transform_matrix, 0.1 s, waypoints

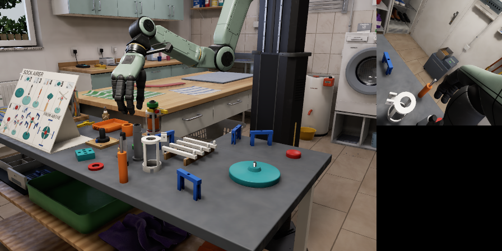R 619 141 194, 0 0 -100, 73 69 0, 50, tips 20 21 149, 30 89 150, 8 90 150, -14 48 80. Base. Camera 906 1022 402, -46 -84 -28, -88 48 0
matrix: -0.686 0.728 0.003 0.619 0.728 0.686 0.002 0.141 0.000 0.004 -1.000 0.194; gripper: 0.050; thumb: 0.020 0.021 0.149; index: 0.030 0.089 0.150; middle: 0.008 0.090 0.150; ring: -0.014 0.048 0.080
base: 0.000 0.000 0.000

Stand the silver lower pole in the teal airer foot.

matrix: -0.786 0.618 0.002 0.628 0.618 0.786 0.003 0.137 0.000 0.004 -1.000 0.184; gripper: 0.042; thumb: 0.020 0.023 0.149; index: 0.030 0.085 0.150; middle: 0.008 0.086 0.150; ring: -0.013 0.048 0.079
